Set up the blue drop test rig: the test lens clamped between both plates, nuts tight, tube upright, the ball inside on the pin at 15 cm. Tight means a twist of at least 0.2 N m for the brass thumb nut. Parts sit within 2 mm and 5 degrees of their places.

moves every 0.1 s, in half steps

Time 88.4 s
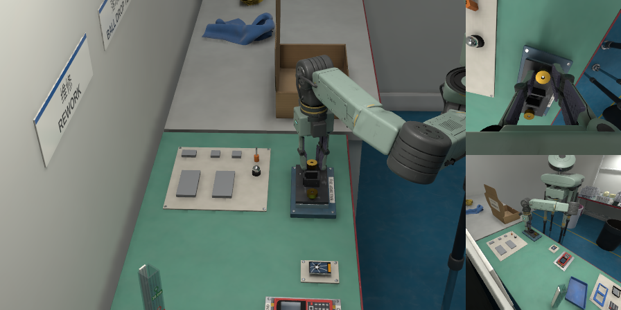C536 R539750589500600500595500532031e579688508

R500500500500382500500e498508496
R500500500500380500500e499502498
R500500500500380500500e500500500
R500500500500378500500e503494501
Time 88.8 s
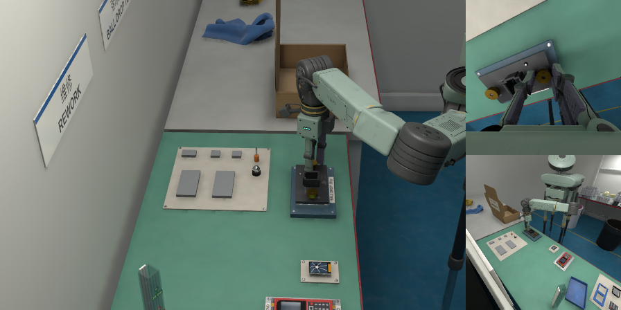C536 R540750589500600500534500594031e579688508

R500500500500380500500e500500500
R500500500500380500500e500498500
R500500500500382500500e497508499
R500500500500380500500e502498499
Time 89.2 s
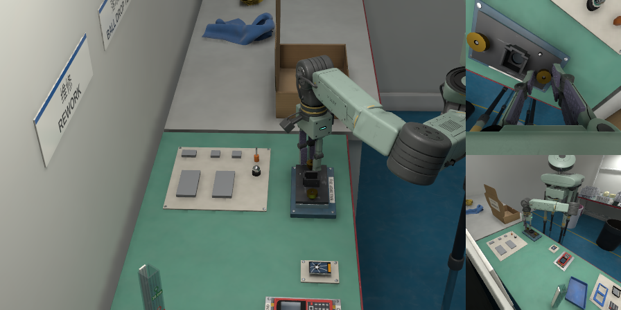C536 R540750589500600500458500591031e579688508

R500500500500378500500e498504501
R500500500500380500500e503492501
R500500500500386500489
R500500500500432500500
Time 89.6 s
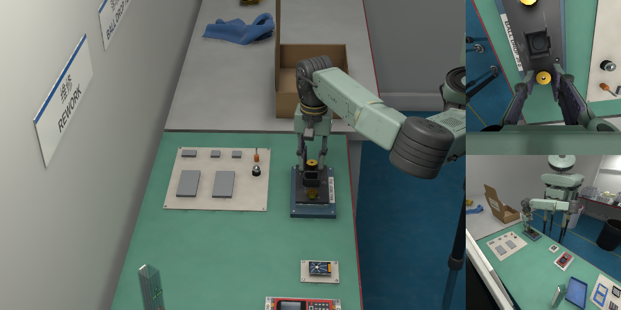C536 R539750589500600500402500518028e580685509

R500500500500476500500
R500500500500496500500
hold
hold
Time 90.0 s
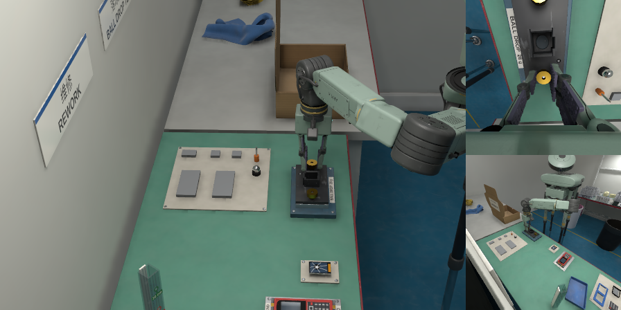C536 R539750589500600500401500514024e581684509

R500500500500508500495
R500500500500550500500e490528493
R500500500500596500500
R500500500500616500500
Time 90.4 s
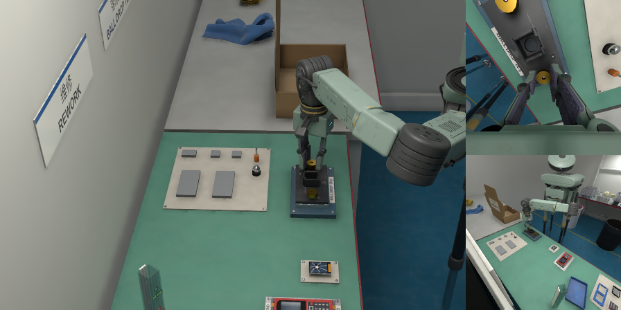C536 R539750589500600500418500558024e579689508

R500500500500622500500
R500500500500620500500e484550494
R500500500500620500500
R500500500500620500500
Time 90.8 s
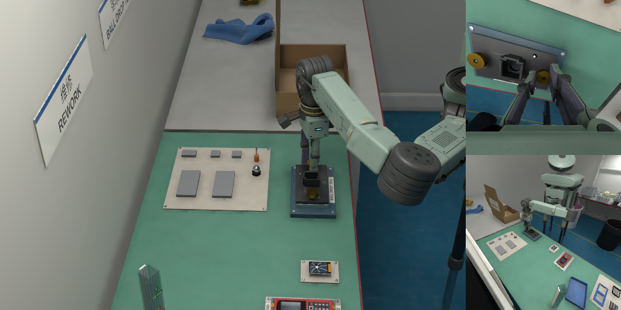C536 R539750589500600500494500600024e576699507

R500500500500620500500
R502500499500620500500e495508504
R502500499500620500500
R502500499500618500500e503492501
